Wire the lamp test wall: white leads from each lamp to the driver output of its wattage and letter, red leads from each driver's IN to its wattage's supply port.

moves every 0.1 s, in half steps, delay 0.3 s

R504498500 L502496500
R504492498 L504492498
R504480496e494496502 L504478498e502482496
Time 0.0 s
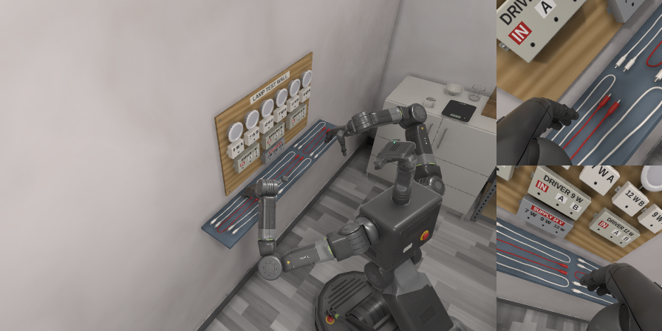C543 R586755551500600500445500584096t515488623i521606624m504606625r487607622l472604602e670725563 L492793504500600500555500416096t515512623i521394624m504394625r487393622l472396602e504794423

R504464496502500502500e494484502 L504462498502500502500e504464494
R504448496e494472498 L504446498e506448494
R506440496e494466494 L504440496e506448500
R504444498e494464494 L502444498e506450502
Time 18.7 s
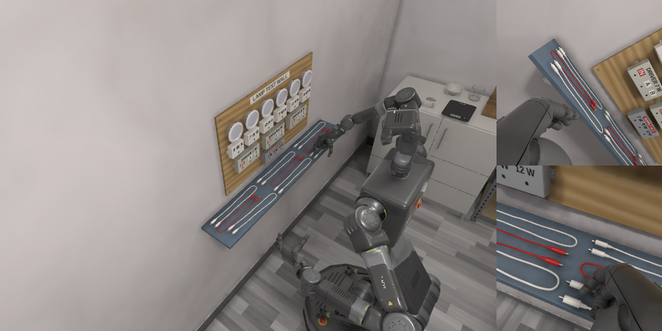C543 R584810604484590459423514562047t515504623i515589624m506544574r490540566l478539559e673721590 L527786450531506595590468472096t515512623i521394624m504394625r487393622l472396602e597768352

R483510511
R479508515i499504500
R479508517i499507500
R485510513502500502500i498509500e484500503
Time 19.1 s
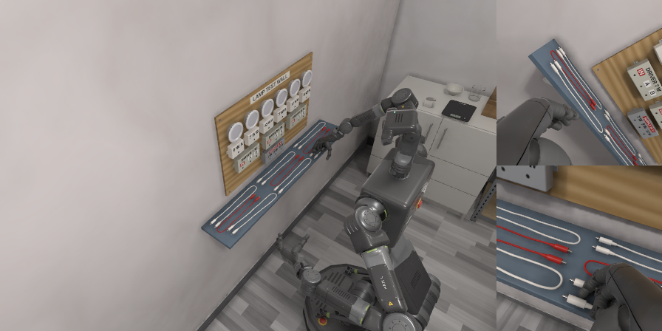C543 R582814604483590460423513562044t515504623i516584624m506544574r490540566l478539559e670722591 L528786450531506595590468472096t515512623i521394624m504394625r487393622l472396602e597768352

R496510506504500506500i498510499e496494500
R502512500506500508500i498512499
R502512498506500506500i498512499
R502510500504500504500i498511499
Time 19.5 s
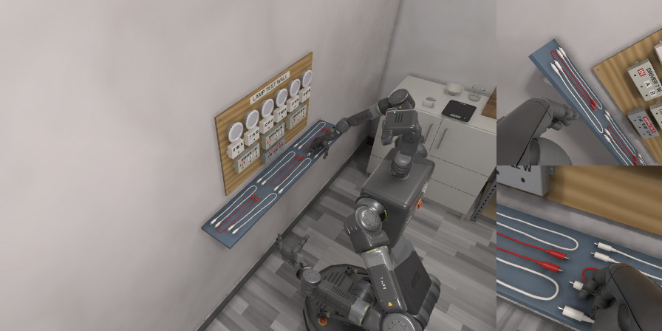C543 R579814606481590461422511562044t515504623i516583624m506544574r490540566l478539559e667724592 L527786450531506595590468472096t515512623i521394624m504394625r487393622l472396602e597768352

hold
Ri498507500
hold
Ri498505500
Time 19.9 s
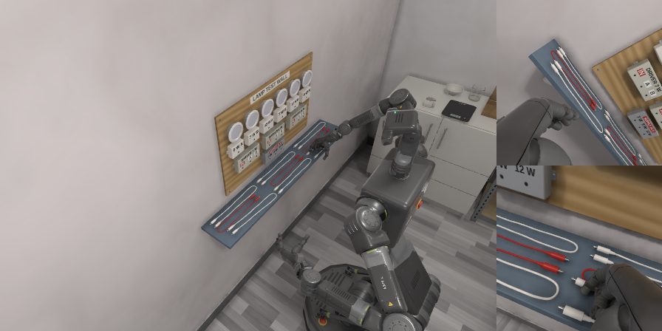C543 R579815606476590465422504562048t515504623i515591623m506544574r490540566l478539559e668723592 L527786450531506595590468472096t515512623i521394624m504394625r487393622l472396602e597768352

Ri498503500
Rt501500500
R498512502t501503496i500493492
R496518502t501508489i501487484
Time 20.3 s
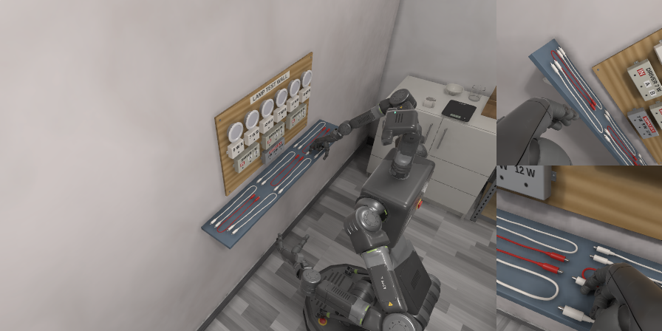C543 R579815606476590465422503562048t514505623i515592624m506544574r490540566l478539559e668723592 L527786450531506595590468472096t515512623i521394624m504394625r487393622l472396602e597768352

R492520500t500511485i501485485e474500505
R488516499t501511488i502488492e464488504
R490512502t501511494i501489498e468484503
R492514500t501509498i501489500e470492503
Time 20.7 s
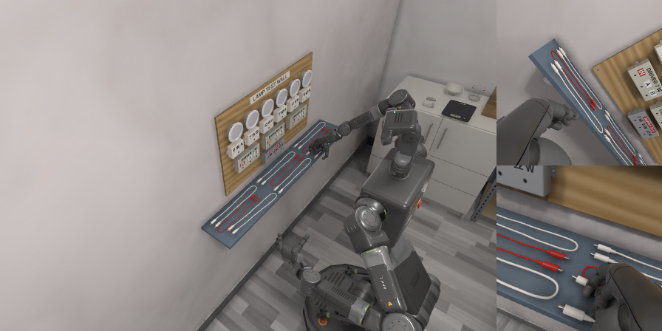C543 R579817606476590464422504562036t516511616i515581612m506544574r490540566l478539559e667724592 L527786450531506595590468472096t515512623i521394624m504394625r487393622l472396602e597768352

R496512500t501510499i500495500
R500510500i501495500
R504508500t500499499i501496499m500500499r500500499l501500499
Rt500505497i502488496m500500497r500500497l501500497
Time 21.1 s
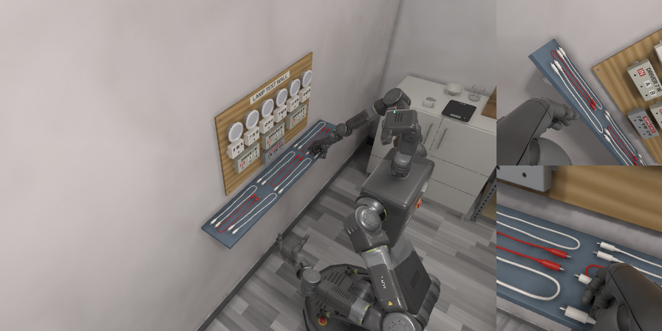C543 R577819606476590464422504563017t517524607i517567607m506544574r490540566l478539559e662722593 L527786450531506595590468472096t515512623i521394624m504394625r487393622l472396602e597767352

Rt501514494i503482492
Rt502517493i503484492m500500497r500500497l501500497
Rt500499501i498509505m500500502r500500502l500500502
R498502502t500497502i497512506r500500502l500500502
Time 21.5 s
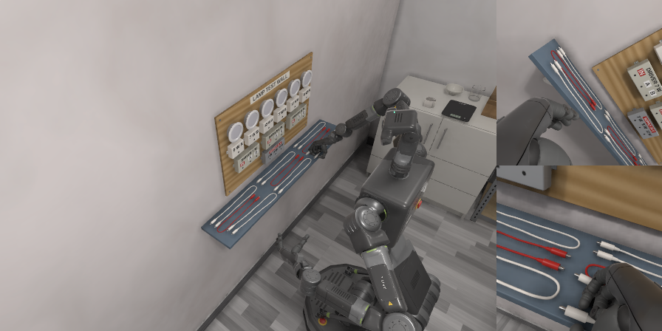C543 R577820607477591464422504562006t517530605i519558604m506544572r490540564l479539558e661722593 L527786450531506595590468472096t515512623i521394624m504394625r487393622l472396602e597768352

Ri497513505l500500503
Ri498512505m500500501r500501501
Rt500501501i499504504m500500501
Rt500505500i500498502
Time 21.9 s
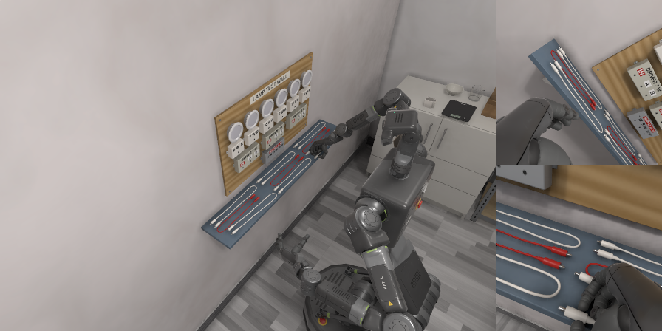C543 R577820606477590464422504562006t517531606i519559605m506544573r490540565l479539558e661722593 L528786450531506595590468472096t515512623i521394624m504394625r487393622l472396602e597767352

hold
Rt500505499i500496501
Rt500500499
Ri500496501
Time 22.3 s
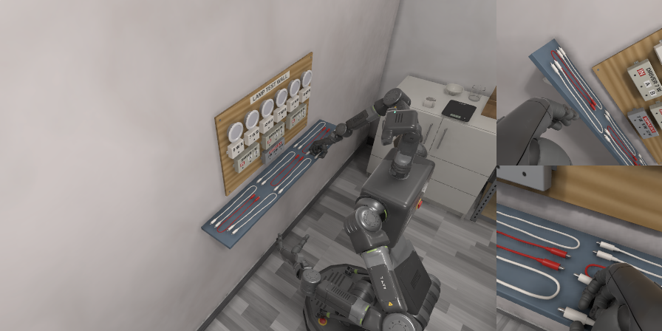C543 R577819607476591465422504563006t517531607i518561607m506543574r490540566l479539559e661722593 L527786450531506595590468472096t515512623i521394624m504394625r487393622l472396602e597768352

Ri500496501
hold
Ri500497501
Rt500504498i500499500
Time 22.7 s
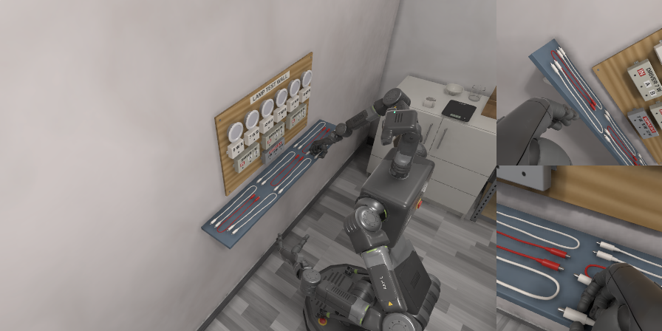C543 R577819607476591465422504563005t517530607i519557607m506543574r490540566l479539560e661722593 L527786450531506595590468472096t515512623i521394624m504394625r487393622l472396602e597768352

Rt501512495i501493496m500500498r500500498l500500498
Rt502519490i503487491m500500497r500500497
Rt502520488i503484490m500500497r500500497l501500497
Rt503520488i504483489m500500497r500500497
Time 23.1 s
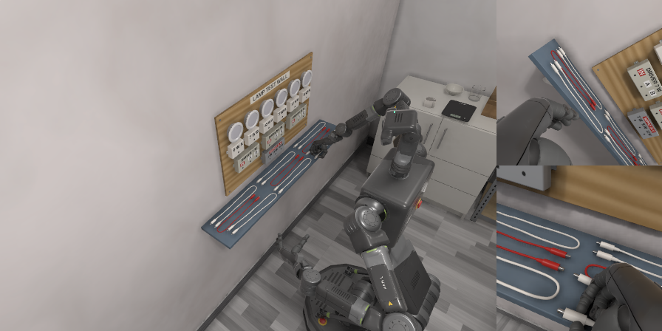C543 R577820607477591464422504562002t517532607i519555606m506543574r490540566l479539559e661722593 L527786450531506595590468472096t515512623i521394624m504394625r487393622l472396602e597768352

Rm500500497r500500497l501501498
Rt502520488m500500497r500500497l501501498
Rm500500497r500500497l500500498
Rm500500497l500500498
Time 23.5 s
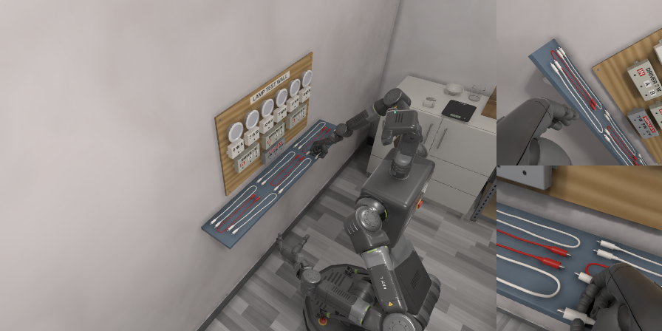C543 R578820606477590464422504562000t518534606i519554606m507544570r490540562l479539556e661722593 L528786450531506595590468472096t515512623i521394624m504394625r487393622l472396602e597768352

Rm500500497r500501497l500500498
hold
Rm500501497l500501498
hold
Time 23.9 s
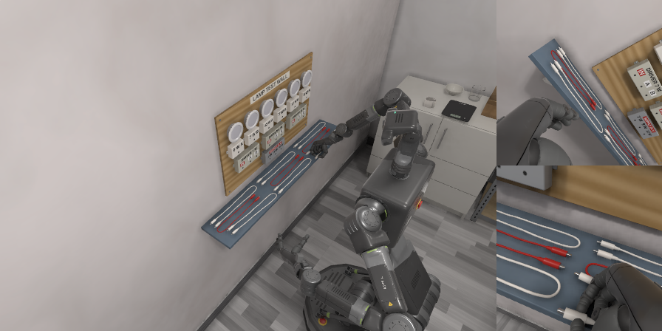C543 R578819606477590464422504562000t517534607i519554607m507544566r490540559l479540554e661722593 L527786450531506595590468472096t515512623i521394624m504394625r487393622l472396602e597768352

R498494502r500501499
R498470502
R496456504
R498464500t502515491i503485490m500501499r499501499l500501499
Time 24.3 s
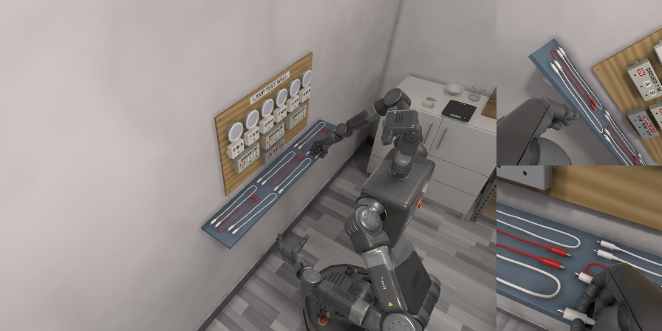C543 R578819606477590464422504562001t517534607i519554607m507545563r490541557l478541552e661722593 L527786450531506595590468472096t515512623i521394624m504394625r487393622l472396602e597768352

Rt501510494i502489493r499501498
Rt501507496i502491495
R498500502r500501499
Rr500501500
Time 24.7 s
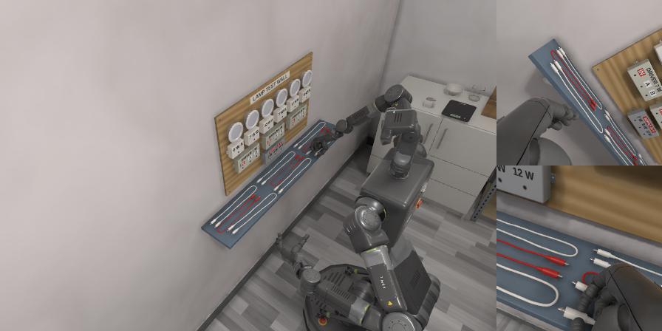C543 R577814606477590464422505563000t518535606i519555607m507545562r490542556l478542551e662717592 L527786450531506595590468472096t515512623i521394624m504394625r487393622l472396602e597768352

hold
hold
R498490506494510498500
R498478510488520497500
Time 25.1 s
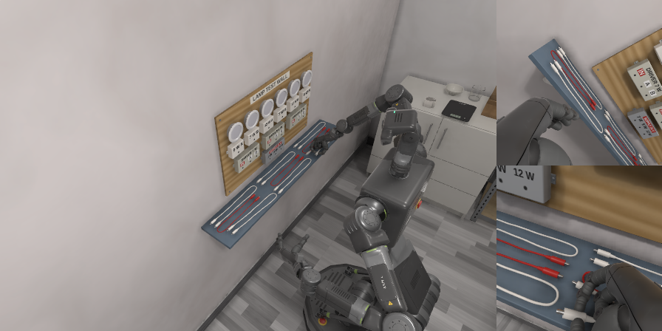C543 R577813606477590464422505562001t517534606i522555608m507546562r490543555l478542550e662717592 L527786450531506595590468472096t515512623i521394624m504394625r487393622l472396602e597768352

R497462518478532497500
R499454522472540495500e491456488
R499448526468544495500
R499446526468546495500
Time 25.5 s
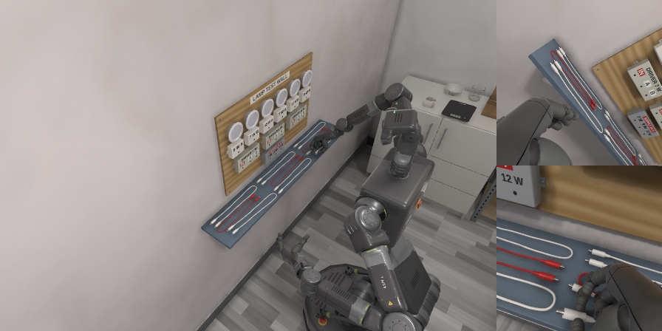C543 R577812607475589462426508567001t517534606i522555608m507546562r490543555l478542550e661714591 L528786450531506595590468472096t515512623i521394624m504394625r487393622l472396602e597768352

R499444526466548494500e487450481
R499444526466550493500e489454481
R499446526466548493500t502508496i499491493e495464484
R497446526466548494500e495468484
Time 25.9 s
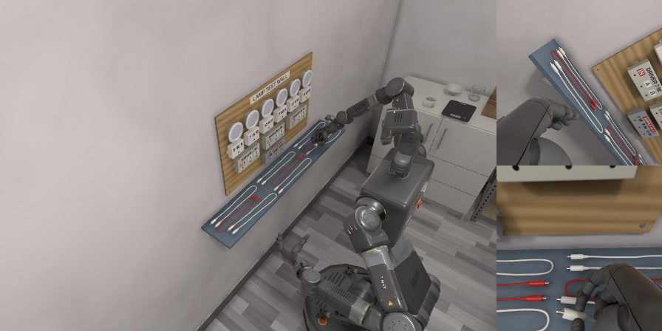C543 R577800612464580453451527583001t517534606i522555608m507546562r490543555l478542550e659706588 L528786450531506595590468472096t515512623i521394624m504394625r487393622l472396602e597768352

R497446526466548494500e499472486
R497444526466548494500e501476488
R493446528466548494500e498484492
R489452528466548494500e496492496
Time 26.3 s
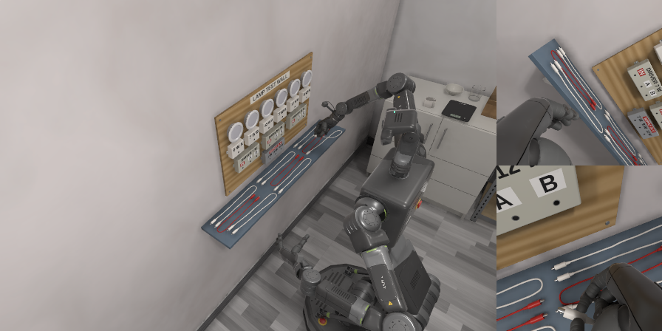C543 R577791616453572450477545586001t518534606i519555607m507546562r490543555l478542550e657698585 L527786450531506595590468472096t515512623i521394624m504394625r487393622l472396602e597768352

R483458529466548494500e490500500
R477462531466548494500t502507497i502491495e484506503
R471470533468548495500t502508496i502490494e478514509
R467474533468546495500e473520511
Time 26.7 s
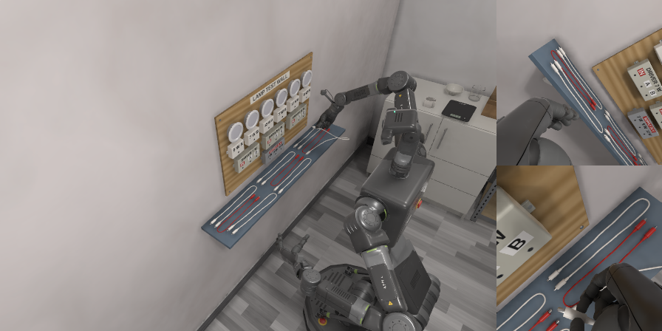C543 R575779622437562453509566575001t518534606i519555607m507546562r490543555l478542550e657695583 L527786450531506595590468472096t515512623i521394624m504394625r487393622l472396602e597767352

R469482527474538495500t501510495i501489492e475522513
R475490521480528497500t501512494i501487491e479522511
R483494513490514500500t502514493i502486490
Rt502512495i503488492
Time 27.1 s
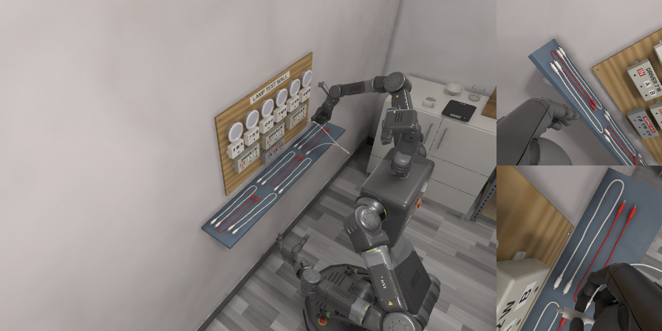C543 R569773628426555462531579553001t519534606i521555607m507546562r490543555l478542550e653697585 L527786450531506595590468472096t515512623i521394624m504394625r487393622l472396602e597767352

Rt501507497i502491494
R498498500500500500500
hold
hold
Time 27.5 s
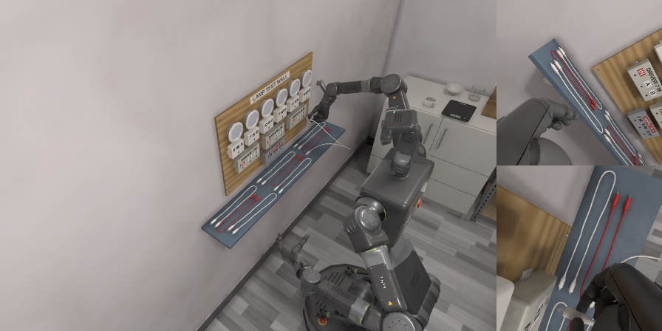C543 R567772630423553465537582544001t519534606i519555607m507546562r490543555l478542550e650700586 L527786450531506595590468472096t515512623i521394624m504394625r487393622l472396602e597768352

hold
hold
R494498508498506498500
R489498514496510498500e488506503
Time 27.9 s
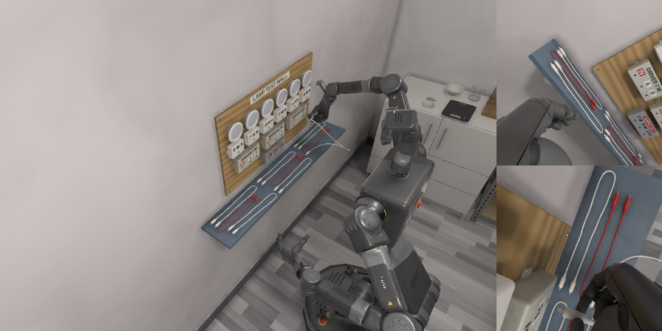C543 R567772630423553465537582544001t518534606i519555607m507546562r490543555l478542550e650700586 L527786450531506595590468472096t515512623i521394624m504394625r487393622l472396602e597768352

R485498515498510498500e486510505
R487500513e490516510
R489500512500504500500e496514506
R492500510502506502500e504510504
R496498508504510504500e510502502
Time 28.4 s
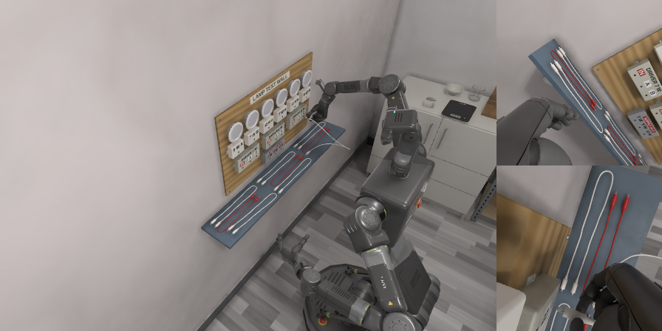C543 R565772632422554468539582541001t518534606i519555607m507546562r490543555l478542550e648700586 L527786450531506595590468472096t515512623i521394624m504394625r487393622l472396602e597767352

R496498506506512506500t501509496i502489492e516498501
R492496508t502511495i503487491m500499501
R486496509504504502500t502514493i503485489e500506502
R481494511t503516492i504484488e492512506
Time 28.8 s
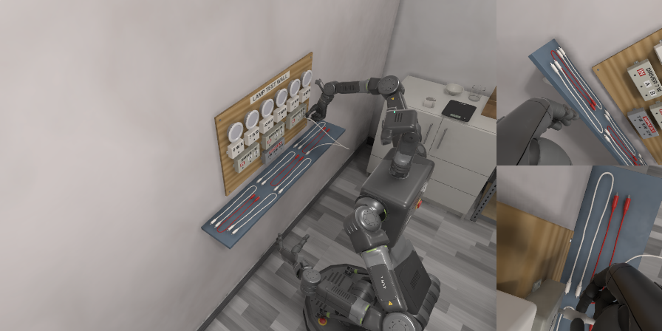C543 R564772633420553472540582541001t518534606i519555607m507546562r490543555l478542550e649702587 L527786450531506595590468472096t515512623i521394624m504394625r487393622l472396602e597767352

R479494513t504517490i505482486e492514506
Rt504518490
R485494511
Ri505481485
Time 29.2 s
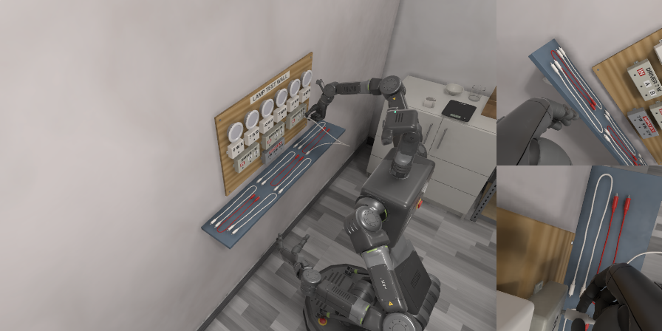C543 R563772634418553476541582541000t517534606i519555607m507545563r490543555l478542550e650703588 L528786450531506595590468472096t515512623i521394624m504394625r487393622l472396602e597767352

hold
hold
hold
R498496500
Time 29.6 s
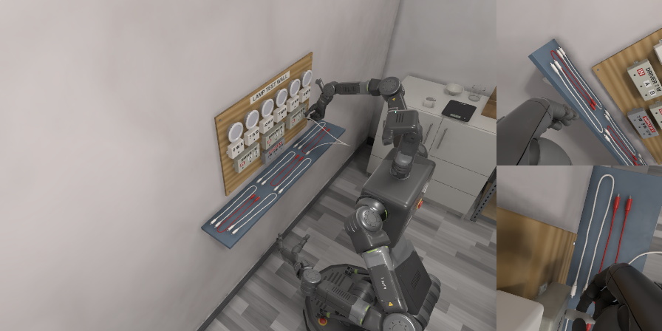C543 R562771635418553476541582541000t516535606i519555607m507545563r490543555l478542550e649704588 L528786450531506595590468472096t515512623i521394624m504394625r487393622l472396602e597767352

R504498494
R504498494
hold
hold
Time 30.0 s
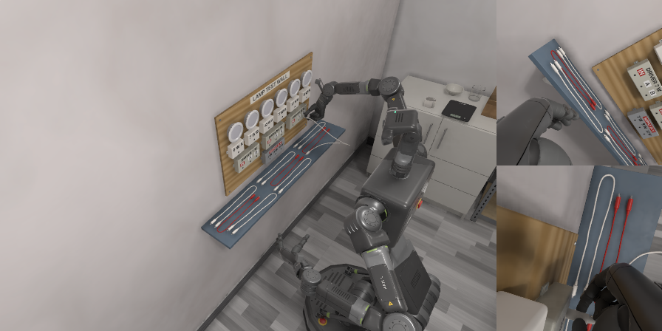C543 R562771635418552476540582541000t516535606i519555607m507545563r490543555l478542550e649704588 L528786450531506595590468472096t515512623i521394624m504394625r487393622l472396602e597767352

hold
hold
Rt502514493i503485489
Rt501505498i501494497
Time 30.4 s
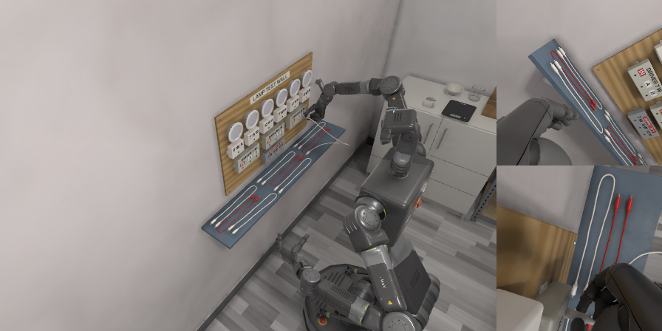C543 R562771635418552476540582541000t518534606i519555607m507545563r490543555l478542550e651704588 L527786450531506595590468472096t515512623i521394624m504394625r487393622l472396602e597767352

Rt500499500i500501500
Rt500498500
Rt500498500i500502500
Rt500497500i500502499
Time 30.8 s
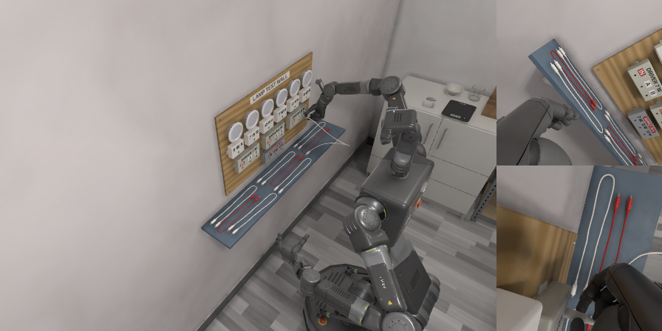C543 R562771635418552476540582541001t518534607i519555608m507545563r490543555l478542550e651704588 L527786450531506595590468472096t515512623i521394624m504394625r487393622l472396602e597767352

Rt500495500i499507499m500500502r500499501l500499501
Rt500497500i499507500m500499506r500497503l501497503
Rt499500500r500499505l500499504
Rm500500506r500499504l501499506
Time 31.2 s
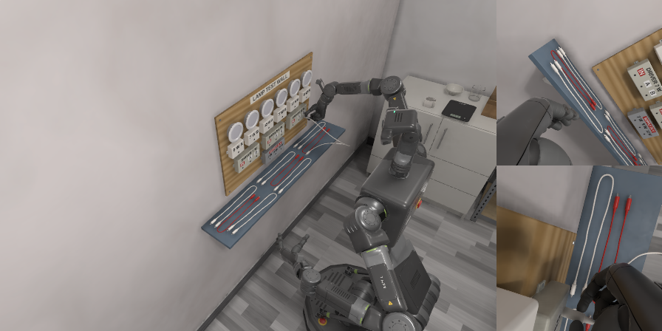C543 R563771634418552476540582541005t518531607i519558607m507545563r490543555l478542550e651704588 L527786450531506595590468472096t515512623i521394624m504394625r487393622l472396602e597767352

R502498500m500500506r500499506l501499505
R518488505r500499505l500500503
R534480507r500500504l500500502
R532482507r500500502l500500502
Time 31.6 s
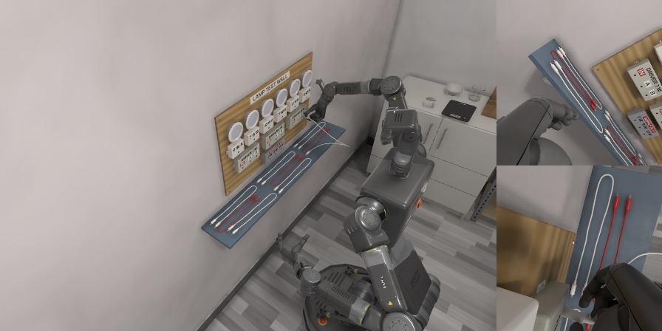C543 R563771634418552476540582541009t517530607i518564607m507544570r490541561l478540556e651703588 L527786450531506595590468472096t515512623i521394624m504394625r487393622l472396602e597767352

Rl501500501
R500498500r500500501l501500501
hold
hold
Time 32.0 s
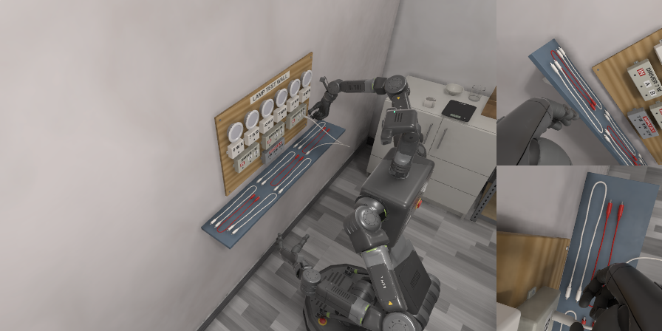C543 R568768635418552476540582541009t517530607i518564607m507544574r490540565l478539559e655703587 L528786450531506595590468472096t515512623i521394624m504394625r487393622l472396602e597767352

hold
R521492487t500503500i500498501
R545484472t500505500i500495501
R580472450
